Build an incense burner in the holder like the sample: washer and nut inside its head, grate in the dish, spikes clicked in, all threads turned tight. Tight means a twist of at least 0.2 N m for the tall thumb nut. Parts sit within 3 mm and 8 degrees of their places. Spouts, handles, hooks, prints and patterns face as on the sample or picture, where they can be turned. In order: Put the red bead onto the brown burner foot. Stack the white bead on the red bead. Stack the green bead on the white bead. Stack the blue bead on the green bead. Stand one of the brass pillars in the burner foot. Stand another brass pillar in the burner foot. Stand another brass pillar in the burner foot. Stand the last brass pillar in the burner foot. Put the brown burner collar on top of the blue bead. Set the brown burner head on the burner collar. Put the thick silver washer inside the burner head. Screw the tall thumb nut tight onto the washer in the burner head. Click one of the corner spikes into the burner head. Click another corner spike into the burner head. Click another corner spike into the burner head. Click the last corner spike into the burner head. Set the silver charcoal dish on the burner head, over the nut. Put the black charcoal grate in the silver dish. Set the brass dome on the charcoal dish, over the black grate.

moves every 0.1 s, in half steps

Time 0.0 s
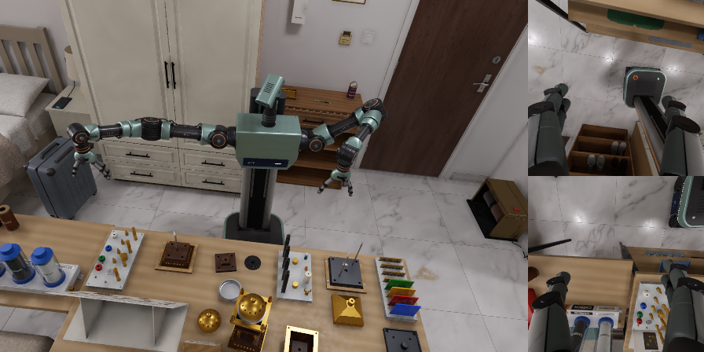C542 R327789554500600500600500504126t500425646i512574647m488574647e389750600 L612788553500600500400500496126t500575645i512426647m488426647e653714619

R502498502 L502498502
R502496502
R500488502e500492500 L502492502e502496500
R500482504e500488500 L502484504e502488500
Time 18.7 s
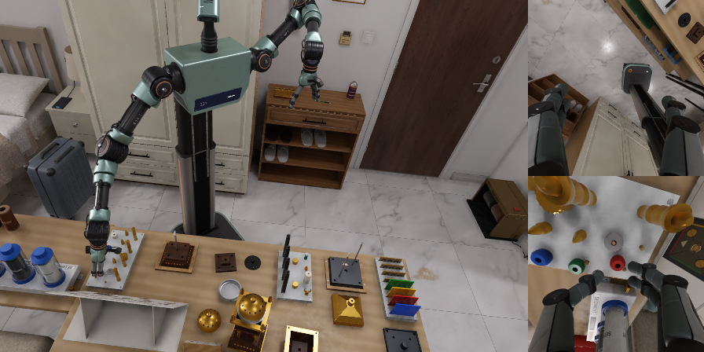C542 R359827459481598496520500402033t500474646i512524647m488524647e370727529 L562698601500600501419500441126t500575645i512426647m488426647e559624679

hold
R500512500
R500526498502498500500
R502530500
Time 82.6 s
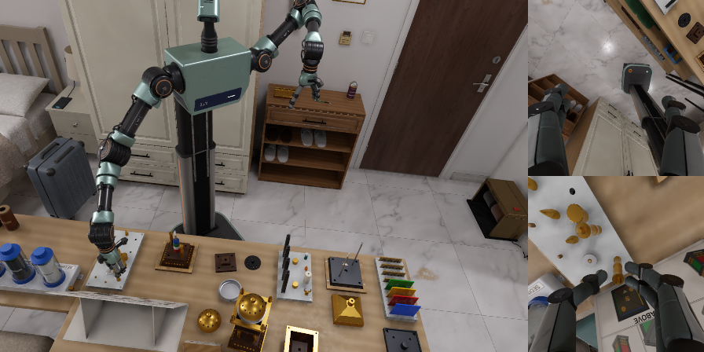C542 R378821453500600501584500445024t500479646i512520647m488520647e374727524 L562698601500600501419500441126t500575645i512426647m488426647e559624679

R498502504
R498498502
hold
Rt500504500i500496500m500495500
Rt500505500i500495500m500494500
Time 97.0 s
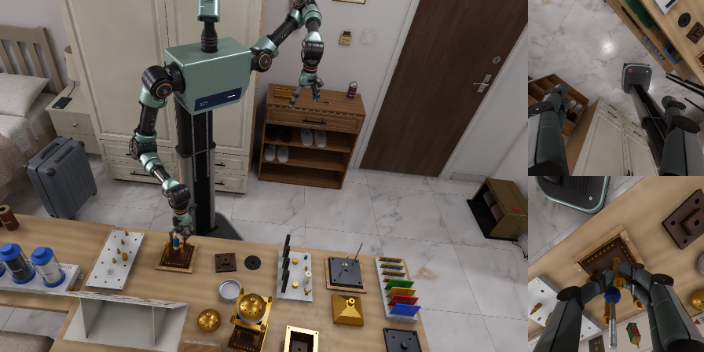C542 R441811495502600496583496444004t500489646i512510647m488511647e390747559 L562698601500600500419500441126t500575645i512426647m488426647e559624679

R500514500
R500516500
hold
hold
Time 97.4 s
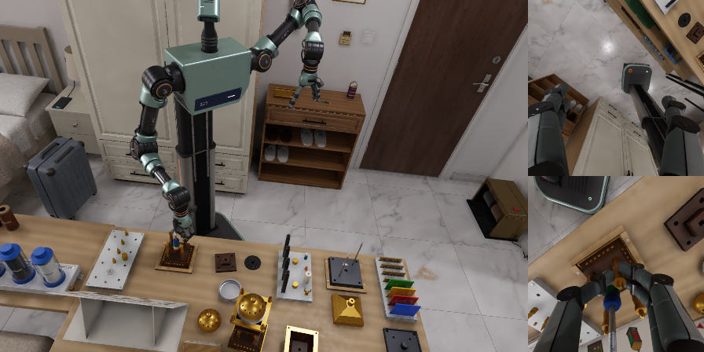C542 R441814495503600497583496444004t500489646i512510647m488511647e390748560 L563698601500600501419500441126t500575645i512426647m488426647e559624679

hold
Rm500489495
Rt500508497i500494498m500491496
Rt500503499i500498499m500497499
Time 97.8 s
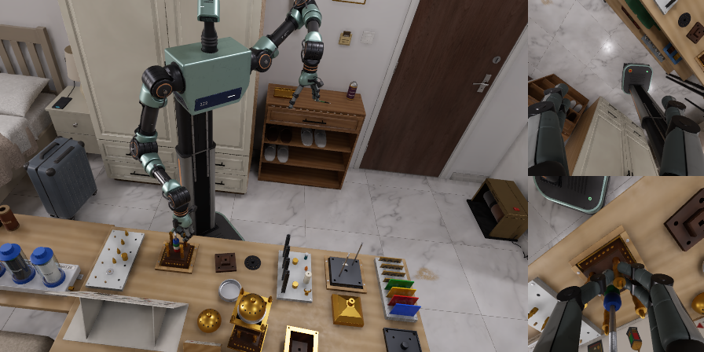C542 R441814495503600497583495444005t500489646i512510647m488511647e390748560 L562698601500600500419500441126t500575645i512426647m488426647e559624679

Rt500499500i500501500m500501500
Rt500498500i500502500m500502500
Rt500497500i500503500m500503500
Rt500496500i500504500m500504500
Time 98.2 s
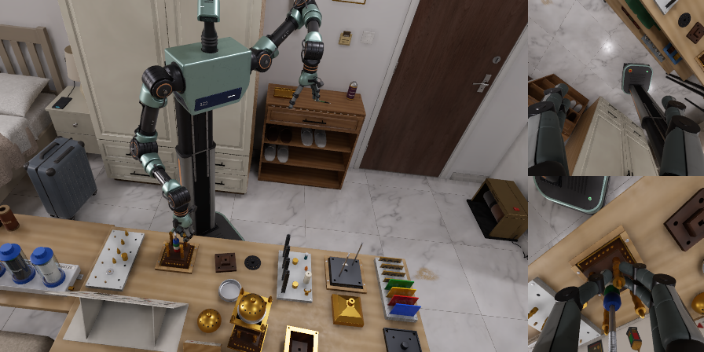C542 R441814495503600497583495444011t500486646i512513647m488514647e390748560 L563698601500600500419500441126t500575645i512426647m488426647e559624679

Rt500492499i500509499m500509499
R498498500m500507499
Ri500505500m500504500
R498496500t500497500i500503500m500503500
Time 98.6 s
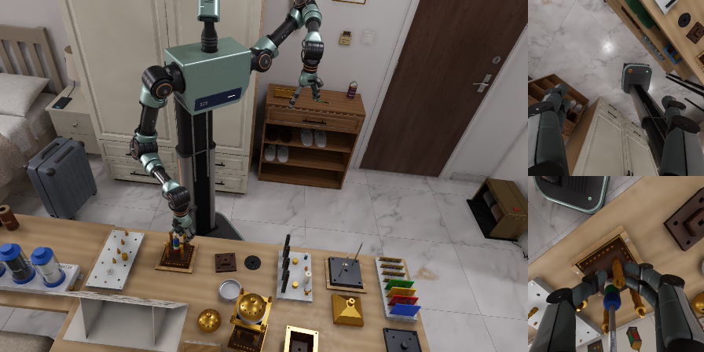C542 R441814495503600497583496444025t500479645i512520646m488520647e390748560 L563698601500600500419500441126t500575645i512426647m488426647e559624679

R498482502t500490500i500510500m500510500
R496464504t500487500i500514500m500513500
R496454504500498500500t500489500m500511500
R500452502500494500500i500506500
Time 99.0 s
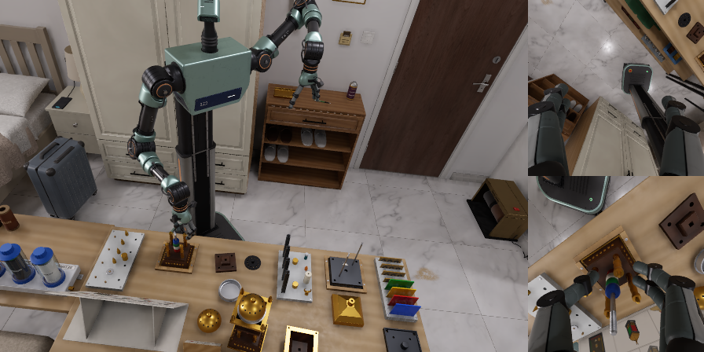C542 R441807496503600496583495445049t500466645i512533646m488532647e388747559 L563698601500600500419500441126t500575645i512426647m488426647e559624679

R512460497500486502500
R527468493500478502500
R549474486502470502500
R564484483502464502500
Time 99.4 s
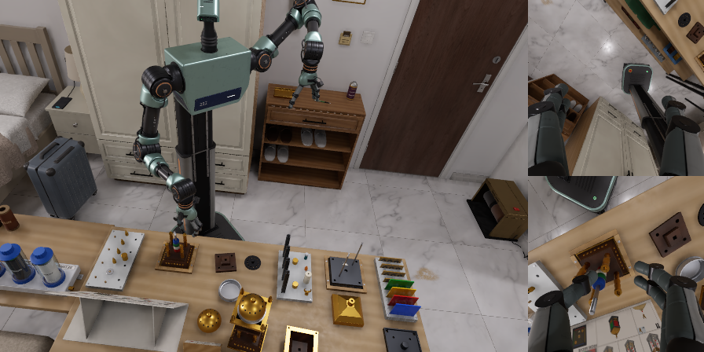C542 R448800493503600498592497461051t500465645i512533646m488534647e395748557 L562698601500600500419500441126t500575645i512426647m488426647e559624679

R578508477500462502500
R582534475500464502500
R582552475500466502500
R580564477500470502500
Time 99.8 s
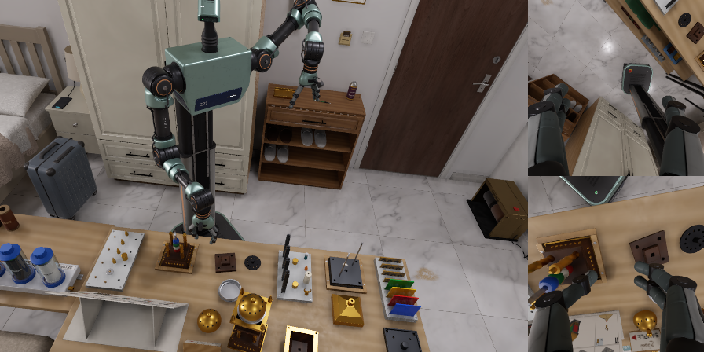C542 R466809488501600499599499485051t500465645i512533646m488534647e416750553 L563698601500600500419500441126t500575645i512426647m488426647e559624679

R578570479500474502500
R578570479500474500500
R574562481498474500500
R567556484498474500500
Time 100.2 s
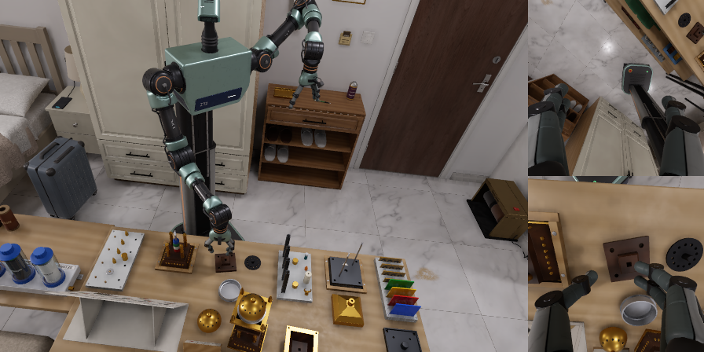C542 R483823483500600500600500505051t500465645i512533646m488534647e433745545 L563698601500600500419500441126t500575645i512426647m488426647e559624679

R545538493500478500500
R522520498500484500500
R504508500
hold
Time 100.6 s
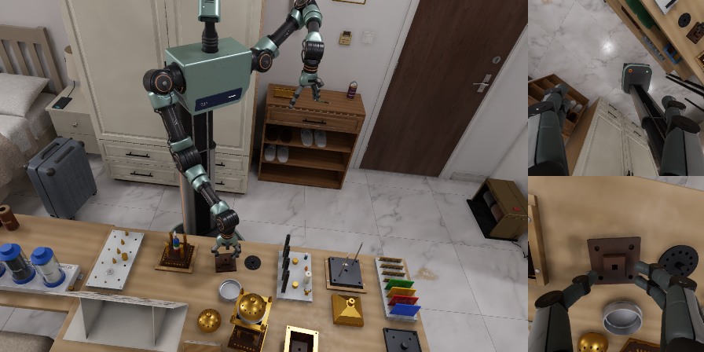C542 R488828482500600500599500515051t500465645i512533646m488534647e440741540 L563698601500600500419500441126t500575645i512426647m488426647e559624679

hold
hold
hold
hold
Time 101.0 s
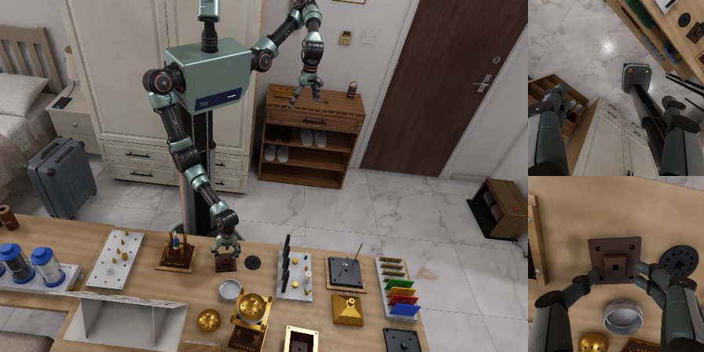C542 R488828482500600500599500514051t500465645i512533646m488534647e440741540 L563698601500600500419500441126t500575645i512426647m488426647e559624679

hold
R498500498
hold
hold
hold
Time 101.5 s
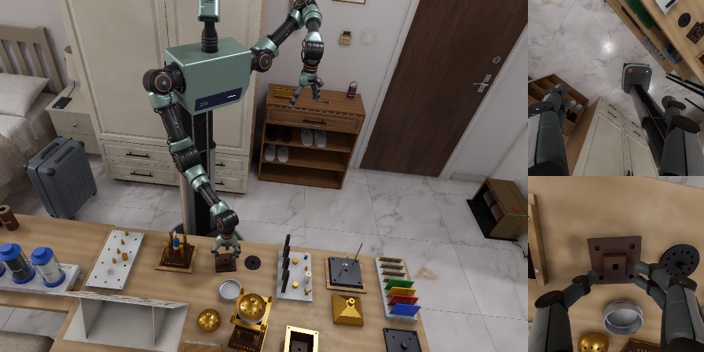C542 R488828482500600500599500514051t500465645i512533646m488534647e440741540 L563698601500600500419500441126t500575645i512426647m488426647e559624679

R496508502
R496516504
R496522502
R496524502502500500500
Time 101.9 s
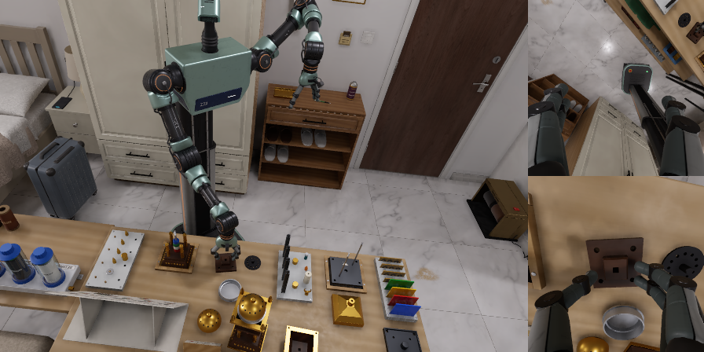C542 R487831482500600500599500514051t500465645i512533646m488534647e441741539 L563698601500600500419500441126t500575645i512426647m488426647e559624679

R496522500
R498516500
R498510502
hold
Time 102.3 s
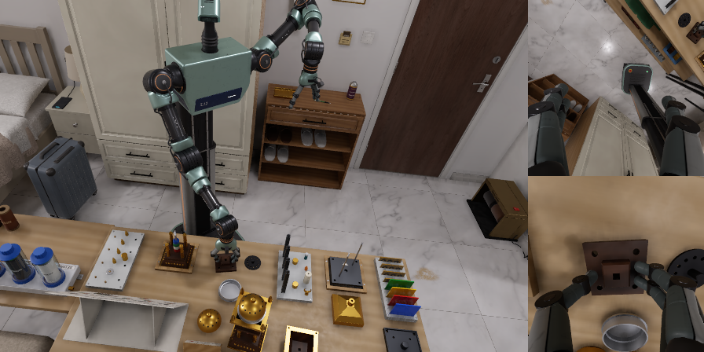C542 R487835483500600501599500514051t500465645i512533646m488534647e442739536 L563698601500600500419500441126t500575645i512426647m488426647e559624679

hold
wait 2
Rt500505500i500495500m500495500
R498500500
Rt500505500m500495500
